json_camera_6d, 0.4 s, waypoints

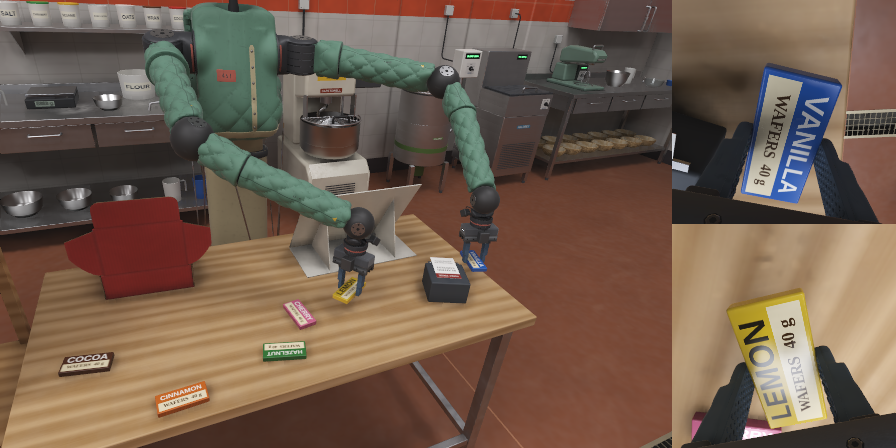R 41 186 1272, -10 91 41, 84 30 -45, 49. L 459 115 1445, -4 92 40, 99 -1 13, 49. Base. Camera 841, 6 -87 -48
{"right": {"position": [0.041, 0.186, 1.272], "rotation": [0.532, -0.299, 0.793, 0.841, 0.296, -0.452], "gripper": 0.049}, "left": {"position": [0.459, 0.115, 1.445], "rotation": [-0.121, -0.401, 0.908, 0.992, -0.009, 0.129], "gripper": 0.049}, "base": [0.000, 0.000, 0.000]}

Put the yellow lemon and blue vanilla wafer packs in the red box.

{"right": {"position": [-0.037, 0.098, 1.261], "rotation": [0.449, -0.331, 0.830, 0.888, 0.264, -0.376], "gripper": 0.044}, "left": {"position": [0.414, 0.029, 1.396], "rotation": [-0.135, -0.407, 0.904, 0.990, -0.011, 0.143], "gripper": 0.044}, "base": [0.000, 0.000, -0.001]}
